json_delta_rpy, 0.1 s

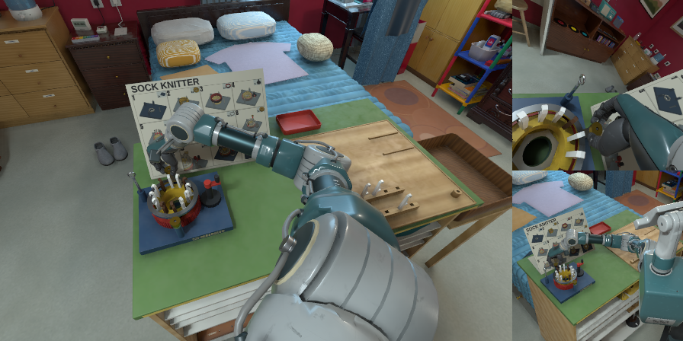R 568 -377 95, 0 0 -100, 100 9 0, 17, tips 17 30 124, 24 60 125, 6 63 125, -10 40 64, -22 39 58. Base. Head -60 48. Camera 92 -73 648, 34 -58 -74, -87 -50 0

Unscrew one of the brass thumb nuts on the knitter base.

{"arm": {"position": {"x": 0.7, "y": 0.0, "z": 0.8}, "rotation": {"roll": 0.2, "pitch": -0.3, "yaw": 8.7}, "grip": 0.01, "thumb": {"thumb_x": -0.1, "thumb_y": 2.3, "thumb_z": -1.3}, "index": {"index_x": -1.2, "index_y": -1.9, "index_z": -0.1}, "middle": {"middle_x": -0.5, "middle_y": -2.1, "middle_z": -1.0}, "ring": {"ring_x": 0.0, "ring_y": 0.0, "ring_z": -2.1}, "little": {"little_x": -0.1, "little_y": 1.0, "little_z": -1.6}}}
